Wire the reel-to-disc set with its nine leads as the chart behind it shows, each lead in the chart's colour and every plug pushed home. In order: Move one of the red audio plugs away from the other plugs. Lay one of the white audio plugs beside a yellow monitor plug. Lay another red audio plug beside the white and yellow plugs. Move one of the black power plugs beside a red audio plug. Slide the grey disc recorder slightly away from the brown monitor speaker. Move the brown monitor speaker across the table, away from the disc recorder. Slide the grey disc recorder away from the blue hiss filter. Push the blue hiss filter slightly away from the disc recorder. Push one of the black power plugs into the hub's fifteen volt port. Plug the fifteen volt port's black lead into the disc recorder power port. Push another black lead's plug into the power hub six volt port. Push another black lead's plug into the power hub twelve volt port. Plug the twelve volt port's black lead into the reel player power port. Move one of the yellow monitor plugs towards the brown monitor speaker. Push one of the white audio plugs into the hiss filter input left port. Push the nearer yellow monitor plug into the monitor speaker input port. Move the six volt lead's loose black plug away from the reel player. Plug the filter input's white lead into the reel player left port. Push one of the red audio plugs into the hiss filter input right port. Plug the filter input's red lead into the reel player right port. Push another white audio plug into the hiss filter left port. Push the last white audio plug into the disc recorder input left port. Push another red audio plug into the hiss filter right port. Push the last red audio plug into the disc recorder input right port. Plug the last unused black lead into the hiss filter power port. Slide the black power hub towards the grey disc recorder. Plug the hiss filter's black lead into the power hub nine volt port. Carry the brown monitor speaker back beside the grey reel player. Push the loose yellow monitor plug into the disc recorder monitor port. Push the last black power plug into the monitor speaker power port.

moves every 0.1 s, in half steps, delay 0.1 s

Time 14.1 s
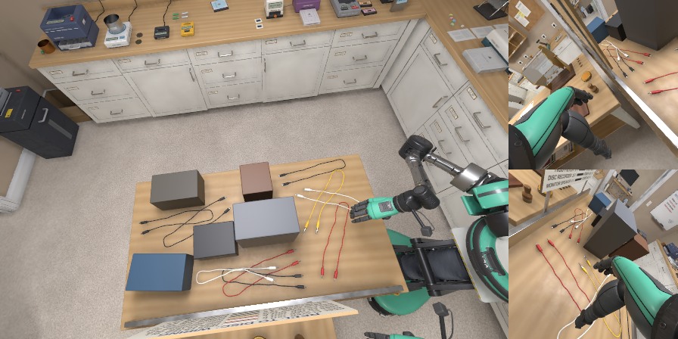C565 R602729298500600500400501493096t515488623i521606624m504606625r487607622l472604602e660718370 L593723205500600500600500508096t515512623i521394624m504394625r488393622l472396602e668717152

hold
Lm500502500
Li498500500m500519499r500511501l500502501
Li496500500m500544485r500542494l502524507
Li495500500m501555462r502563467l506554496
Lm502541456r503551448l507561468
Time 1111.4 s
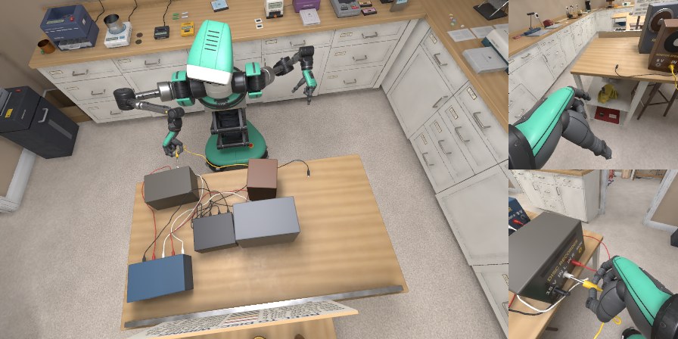C565 R385757389532583453406520471000t517536606i518557608m507545563r490543556l478542551e321721455 L553744470462587468435500576072t515512623i515394623m506457575r490460567l479461560e536766556

R398522492507506495500e460560563
R411538482508506494500
R428550470508504494500
R450558461508504494500
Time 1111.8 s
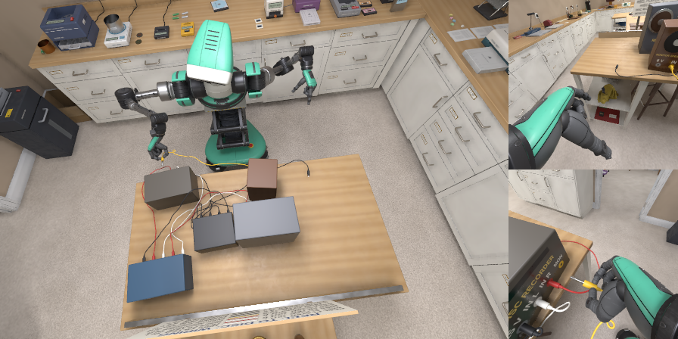C565 R366763386534584457406525475000t518536606i518556608m507545563r490543556l478542551e312733468 L553744470462587468435500576072t515512623i515394623m506457575r490460567l479461560e536766556

R468550457507504495500
R485532465
R497514477502500499500
R501504488
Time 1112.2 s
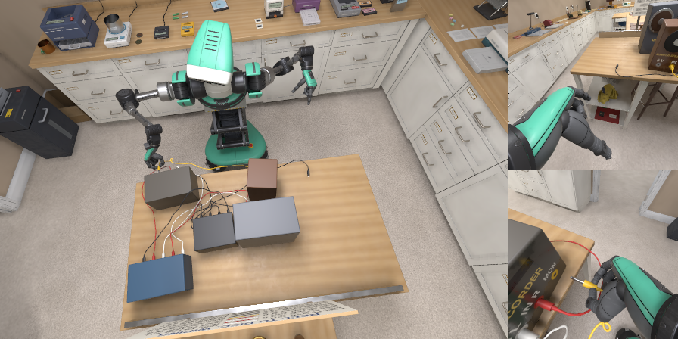C565 R360772379536584460407529478000t518536606i518556608m507545563r490543556l478542551e312736468 L553744470462587468435500576072t515512623i515394623m506457575r490460567l479461560e536766556

Rt503519488i505480486m500501499r500501499l500501499
Rt502515491i504484489m500501498r500501498
Rt501510494i502488492
hold
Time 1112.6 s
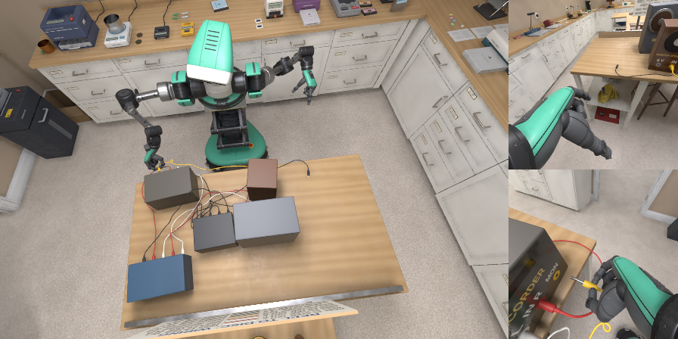C565 R360773378536585461407529478001t518535606i519556608m507546562r490544555l478543550e312736467 L553744470462587468435500576072t515512623i515394623m506457575r490460567l479461560e536766556

Ri501488492m500500501r500500501
hold
hold
Rt504511494i500489494l500499501
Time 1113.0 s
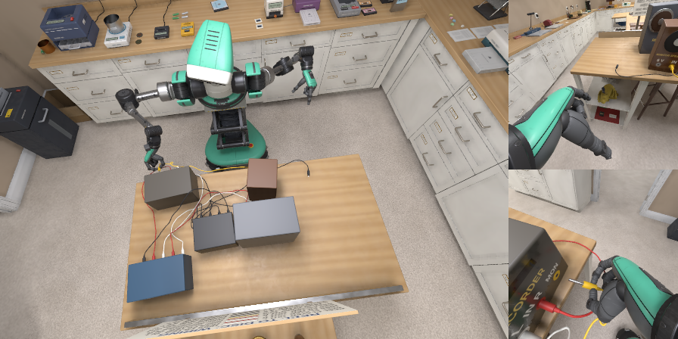C565 R360773378536584460407529478001t516535606i520556608m507546562r490544555l478543550e312736467 L553744470462587468435500576072t515512623i515394623m506457575r490460567l479461560e536766556

hold
hold
hold
hold
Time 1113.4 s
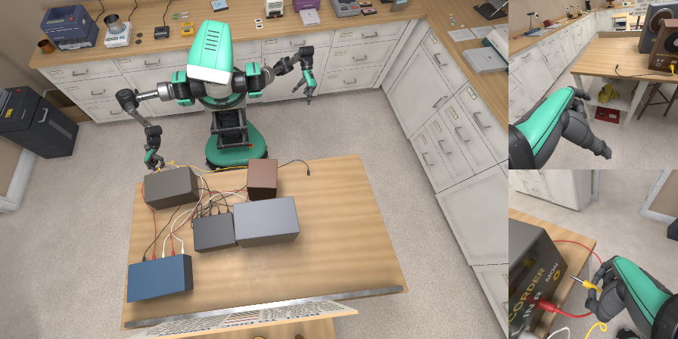C565 R360773378536584460407529478001t518535606i519556608m507546562r490544556l478542551e312736467 L553744470462587468435500576072t515512623i515394623m506457575r490460567l479461560e536766556

hold
hold
hold
hold
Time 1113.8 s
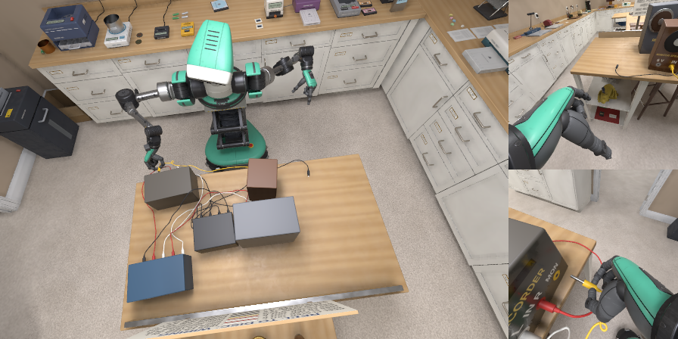C565 R360773378536584460407529478001t518535606i519556608m507546562r490544556l478542551e312736467 L553744470462587468435500576072t515512623i515394623m506457575r490460567l479461560e536766556

hold
hold
hold
hold
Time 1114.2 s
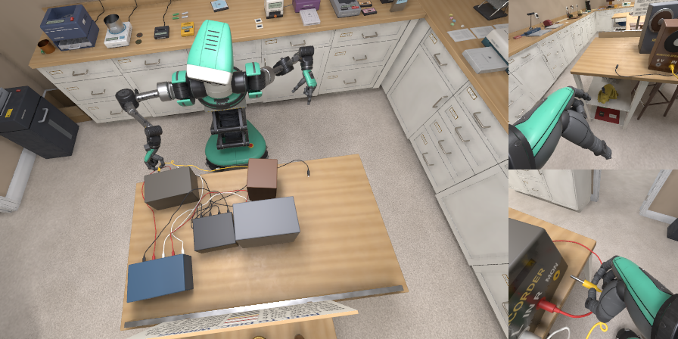C565 R360773378536585460407529478001t518535606i519556608m507546562r490544556l478542551e312736467 L553744470462587468435500576072t515512623i515394623m506457575r490460567l479461560e536766556

hold
hold
hold
hold
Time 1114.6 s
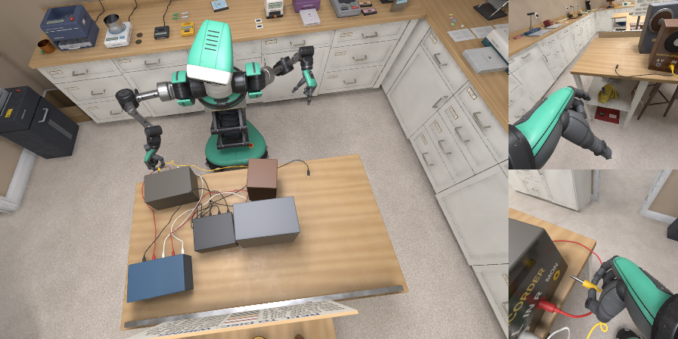C565 R360773378536585460407529478001t518535606i519556608m507546562r490544556l478542551e312736467 L553744470462587468435500576072t515512623i515394623m506457575r490460567l479461560e536766556

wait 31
Rt500511494l501500500
hold
L496498495500502500500t500495501i500513502
L484498483500506500500t500490501i500518498
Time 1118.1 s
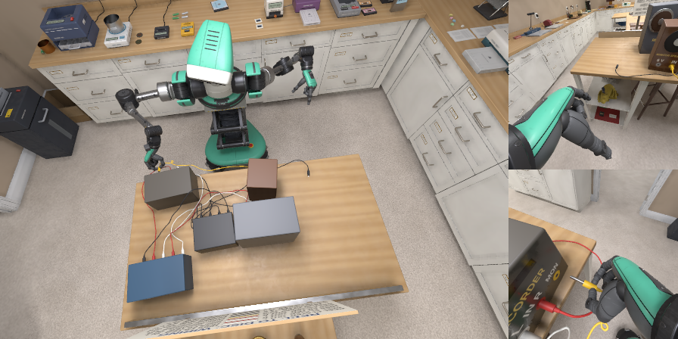C565 R360773378536585460407529478001t517535606i519556608m507546562r490544556l478542551e312736467 L553744470462587468435500576071t515512623i515395623m506457575r490460567l479461560e536766556

L465496465502514499500t500487501i500517494
L445494445502520499500t500488499i500513486
L431492432501526497500t500489493i501512486e549474461
L426490425501528497500t500488485i501511490e556468449
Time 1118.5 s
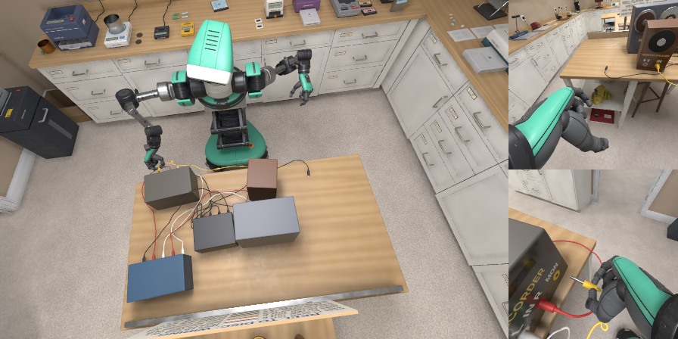C565 R360773378536584460407529478001t517535606i519556608m507546562r490544556l478542551e312736467 L543742459459588474446500584041t516495623i516421611m506457575r490460567l479461560e543762551

L423490424499528498500t500489484i501510496e555462445
L422492427500524500500t500490489i500506500e553458442
L419494431501518497500t501489495i501505500e549456437
L416494434t501492499i500501500e545454428
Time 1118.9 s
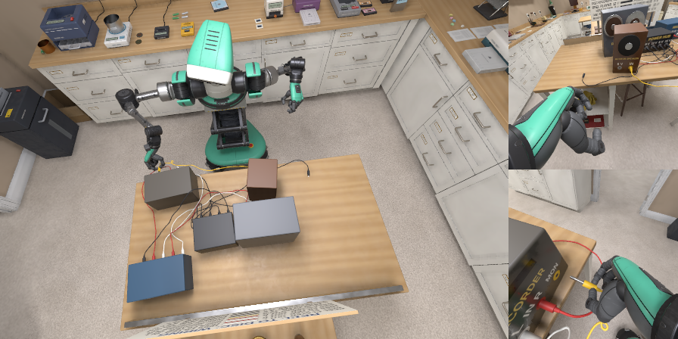C565 R360772378536584460407529478001t517535606i519556608m507546562r490544556l478542551e312736467 L529741446457588482461499592024t516482607i517430608m506457575r490460567l479461560e552755542

L413496436499504498500t500496499i501507498m500500498r500499498l500500499e541454419
Rt502512494i503488492 L412496438499502498500t500504500i500501500m501500500r500500499e538456407
Ri503487492 L413496440499500498500t500499500
Rt502513493 L413496440500498496500t500498500i500501500m500500501
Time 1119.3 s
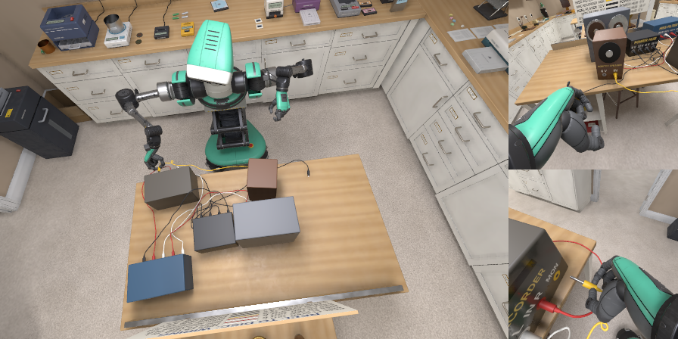C565 R360772378536584460407529478001t517535606i518556608m507546562r490544556l478542551e312736467 L510740432458589484464499593018t517479606i517433607m506457574r490460566l479461559e561745525

L412496438t501489497i502510496m500500498r500499498l500500499
R500498500i503487491 L412496438499500498500t501498500i500499500m499500500r500500501l500500501
L412494438499500498500i499497501r500500501
L412494438500500496500t500502501i499494502m500500501
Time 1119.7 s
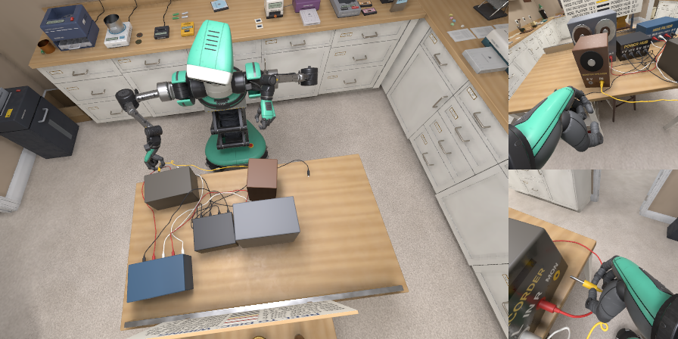C565 R360772378536585460407529478001t518535606i519556608m507546562r490544556l478542551e312736467 L492739419460591485463500593011t517472606i518436606m506457573r490460566l478461559e564736498

L412494438e455462378
L412496438e447464390
L413494440499500498500e440468398
L413494440500500496500e433468407
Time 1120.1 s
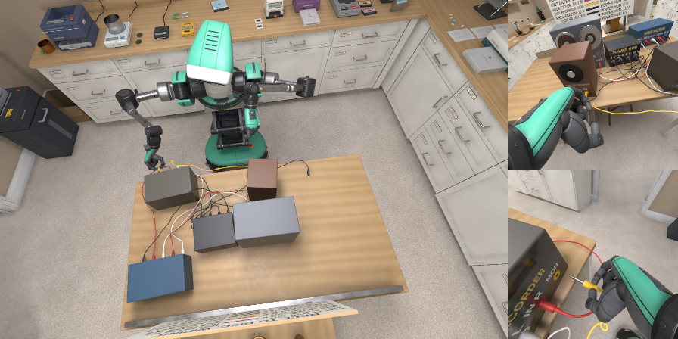C565 R360772378536585460407529478001t518535606i519556608m507546562r490544556l478542551e312736467 L473738405463592486463499593014t517473606i517432608m506457574r490460566l478461560e556728472

L412494438
L409494437499500498500
L412494438499500498500
L412496438501500497500
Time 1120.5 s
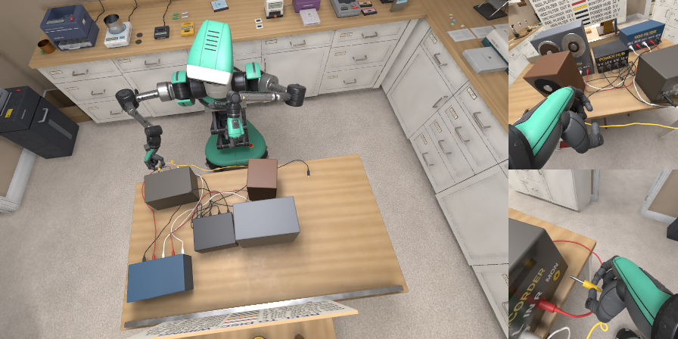C565 R360772378536585460407529478001t518535606i519556608m507546562r490544556l478542551e312736467 L454737392465593487463499593014t517473606i517432608m506457574r490460566l478461560e540722453

L412494438499498498500e408476449
L411496436499498498500e405476457
L413494436499498498500e406482465
L414496433499498498500
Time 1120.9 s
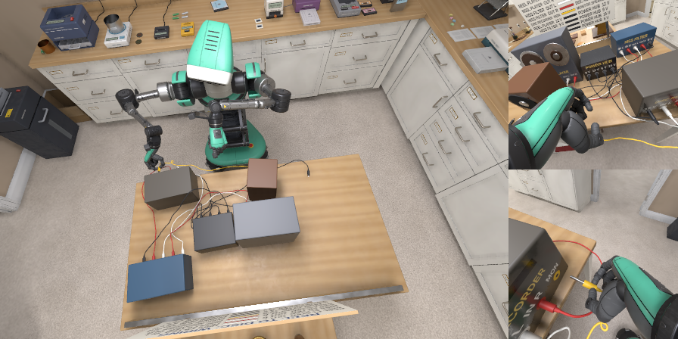C565 R360772378536585460407529478001t518535606i519556608m507546562r490544556l478542551e312736467 L436737379468594488462499593014t517473606i517432608m506457574r490460566l478461560e521717441

L416498432498496501500
L417498431498494501500
L417500431498494501500e381490493
L415500430498494501500e371486509
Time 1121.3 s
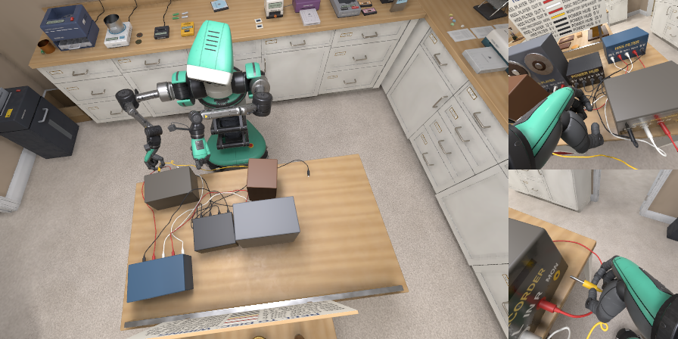C565 R360772378536585460407529478001t518535606i519556608m507546562r490544556l478542551e312736467 L418737365469594487460499591014t517473606i517432608m506457574r490460566l478461560e498716435

L422502436498494501500e366496517
L437512447498494501500
L459520461
L482524479496498502500
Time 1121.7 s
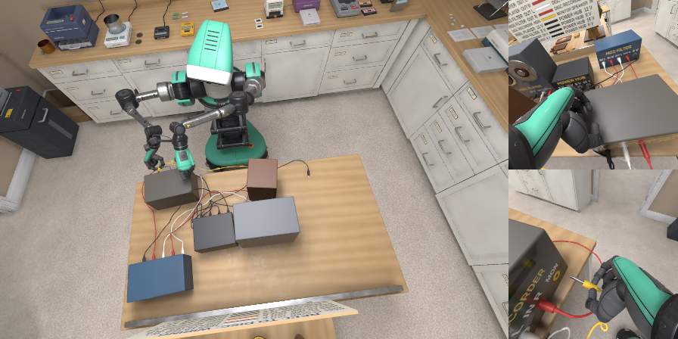C565 R360772378536584460407529478001t518535606i519556608m507546562r490544556l478542551e312736467 L403739353470594486456499590014t517473606i517432608m506457574r490460566l478461560e471716438

L498518490
hold
hold
hold
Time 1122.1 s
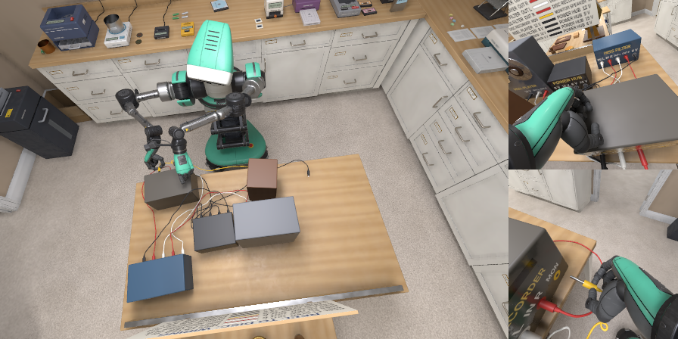C565 R360772378536585460407529478001t518535606i519556608m507546562r490544556l478542551e312736467 L402742351469594485456500590014t517473606i517432608m506457574r490460566l478461560e466719438

hold
hold
L501502502
L501508502
L500512500
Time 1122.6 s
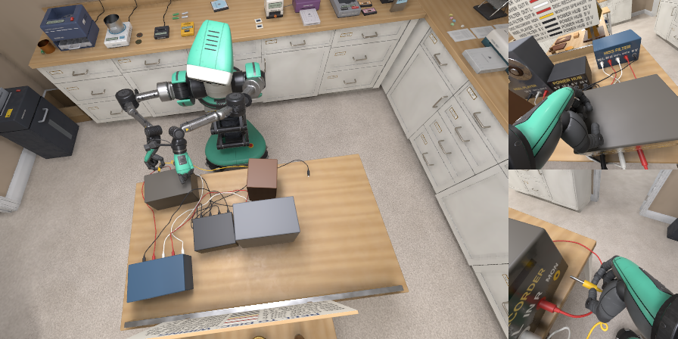C565 R360772378536584460407529478001t518535606i519556608m507546562r490544556l478542551e312736467 L402743351469594485456500590014t517473606i517432608m506457574r490460566l478461560e467719438

L500514500
L500514500
L501516502
L500516500t499501501
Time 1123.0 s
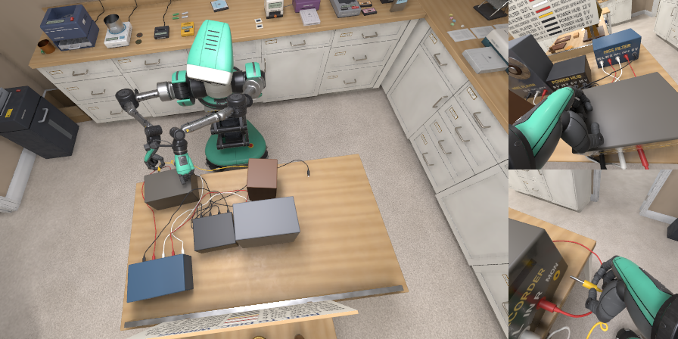C565 R360772378536584460407529478001t518535606i519556608m507546562r490544556l478542551e312736467 L402744351469594484456501590013t518473605i518432607m506457574r490460566l478461560e468720437

L500518500i499501501
hold
Lt498502502i499501502
hold
Lt498502503
L498520501t497502503i498500502
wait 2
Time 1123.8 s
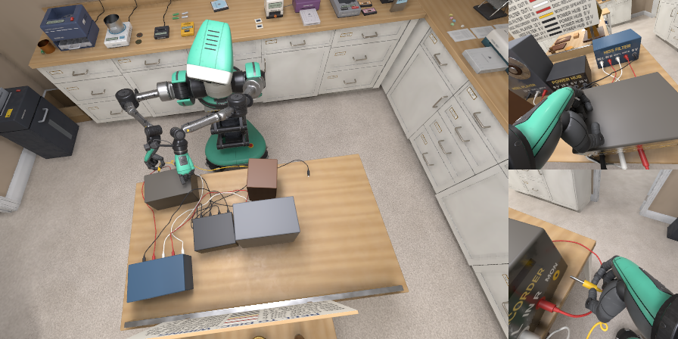C565 R360772378536584460407529478001t518535606i519556608m507546562r490544556l478542551e312736467 L402744351469594484456501590013t518473606i517433607m506457574r490460566l478461560e468720437

R501500493504498500500
R503500488512496501500 Lt496503502
R506498480519492505500 L499520498
R509496476524490505500
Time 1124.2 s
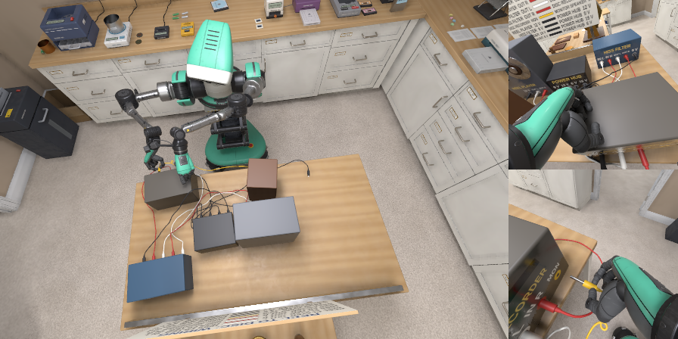C565 R361773377536587466407530478001t518535606i519556608m507546562r490544556l478542551e313734465 L402744351469594484456501590013t518473606i517433607m506457574r490460566l478461560e468720437

R510496478519492505500 Lt496503503
R506498484515494504500 Li498500503
L498518501t495503503i498499503
hold
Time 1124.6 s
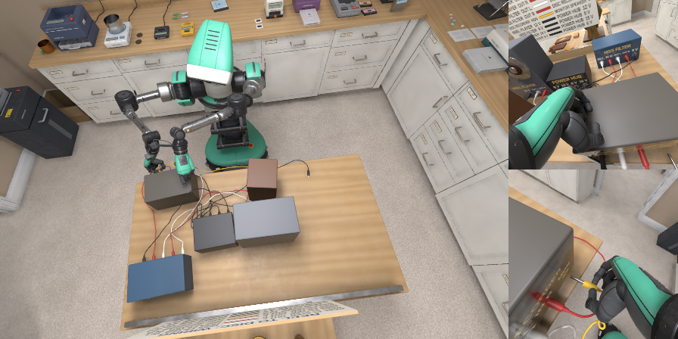C565 R362772374535592479407530476001t518535606i519556608m507546562r490544556l478542551e317730457 L402744351469594484456501590013t518473607i517433608m506457574r490460566l478461560e468720437

L498520501
hold
R501500497
Lt494504502i498498502
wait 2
Lt494504501
hold
R501502497 Li498498501
L498518501
Lt493504502
Lt496504501i499499501
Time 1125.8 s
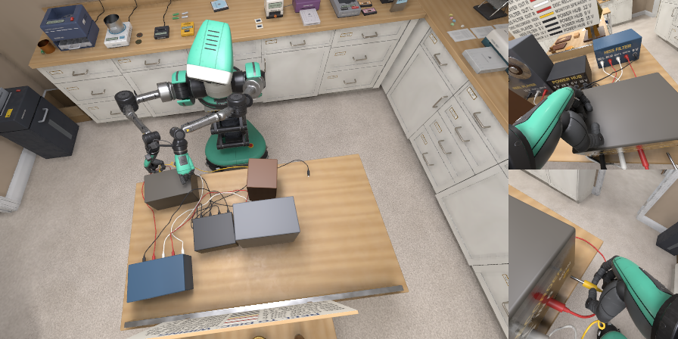C565 R362772374534592479407530476001t518535606i519556608m507546562r490544556l478542551e318729457 L402744351469594484455501589013t518473606i517433607m506457574r490460566l478461560e468720437

R499500498 Lt498500500i500503500m500500499r500500499l501500499
Lt499496499i501506498m500500497r500500497l501500497
R501500493502500499500 L500518500t500493498i502509497
R504500489503500501500 Li501508498m500500497r500500497l501500497
R503500488e508486492 L500516496t499496500i500502500m500500497r500500497l501499497
R503502488 L501516493t499498501i499497501m500500497r500500497
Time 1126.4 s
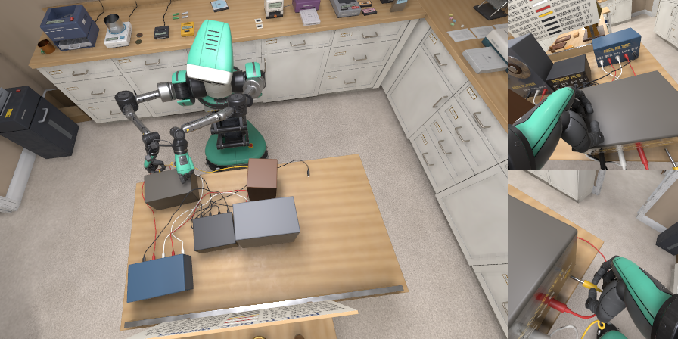C565 R362772373534592480407530477001t518535606i519556608m507546562r490544556l478542551e318729456 L402745352469594484456500590007t519470604i519440605m506457571r490460563l479461557e469720437

R501502488 L502518495t499500502i499496502m500500497r500500497l500500498
R501504488 L501520493t499501502i499495502m500500497l500500498
R501502487 Lt498503502m500499498r500499499l500499499
R503502486 L503522492i499495503m500499500l500499500
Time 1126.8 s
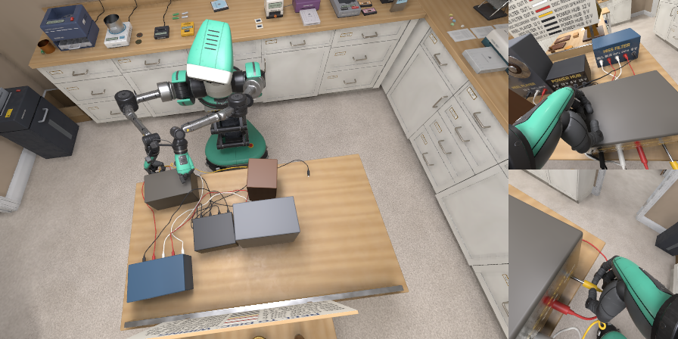C565 R362772371534592480407529477001t518535606i519556608m507546562r490544556l478542551e319727455 L402745352469594484456501590006t519469603i518439604m506457567r490460560l479460554e469720437

R504502485 Lt498503503m500500502r500499501l500500502
R504502485 Lm500500503r500500502
R504502485 Lt498503503i499494503m500500503r500500503l500501502
R504502483t501515492i503484489 Lm500500503l500500502
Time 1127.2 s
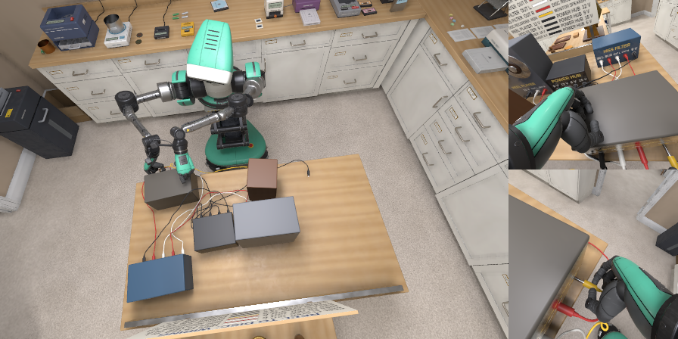C565 R363772369534592480407529477001t518535606i519556608m507546562r490544556l478542551e321726452 L402745352469594484456501590007t519470603i519439604m506456568r490459561l479460555e469720437

R504502483t502518490i504482487
R501502497t503521487i505479484 Lm500500502r500500501
Rt503522486i505478483 Ll501501501
Lr500500501
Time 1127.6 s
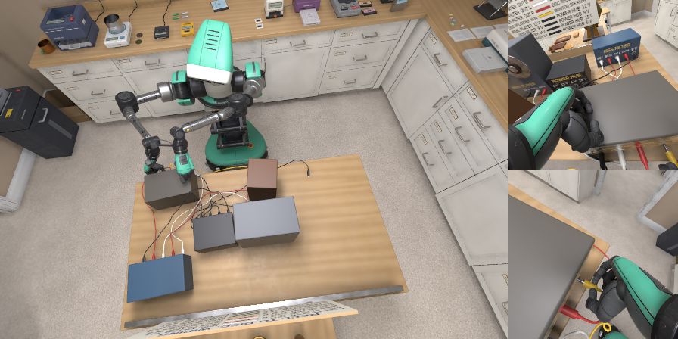C565 R363772368534592480407529477001t518535606i519556608m507546562r490544556l478542551e321726452 L402745352469594484456501590007t519470603i519439604m506456571r490459563l478460557e469720437

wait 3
Rt503523484i506477481
R503500497502500499500 Lm500500501
R504500494
R504500489502502499500 Lt498503503
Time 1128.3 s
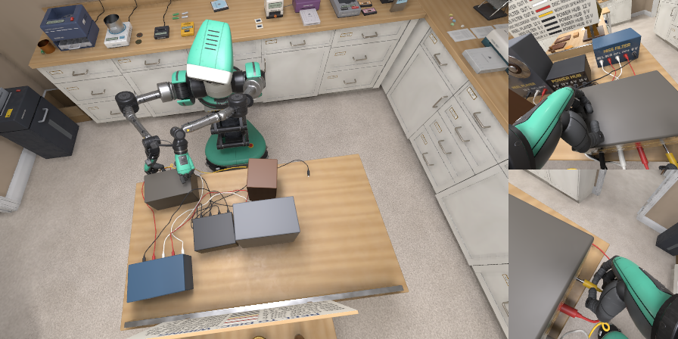C565 R363772368534592481407530477001t518536606i518556608m507546562r490544556l478542551e321726452 L402745352469594484456501590008t519470603i519438604m506456572r491459564l479461558e469720437

R504500485500504500500
R505500482
R507500482500502500500
R506500480500504500500
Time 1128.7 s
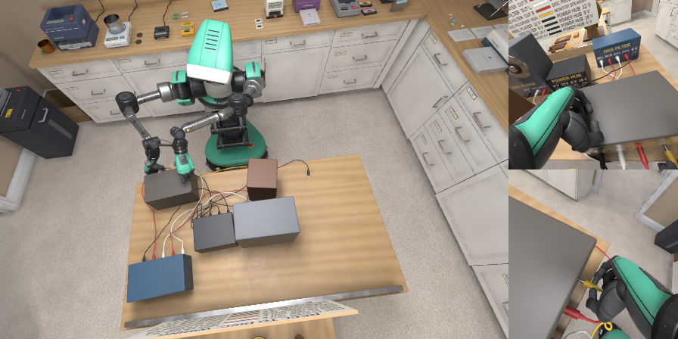C565 R364772367534592481407530479000t517536606i518557608m507546562r490544556l478542551e322726451 L402745352469594484456501590008t519470603i519438604m506456572r491459564l479461558e469720437

R507502477
R509502476498502501500
R510502474498502501500
R509502476500504500500 L501524493
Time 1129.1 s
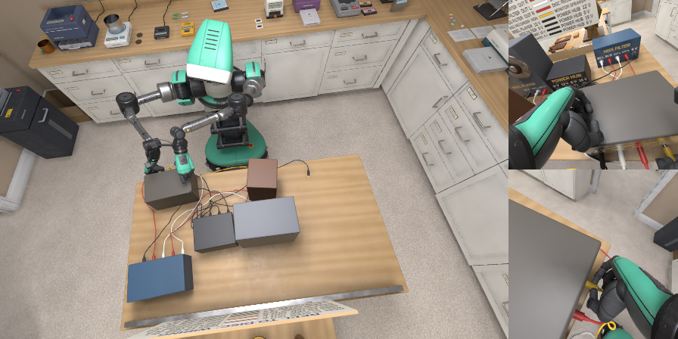C565 R364772365533592479406530482000t516536606i518557608m507546562r490544556l478542551e324725449 L402745352469594484456501590007t519469603i519438604m506456572r491459564l479461558e469720437

R509502476
R510502478500502500500
R508502479
R509502481
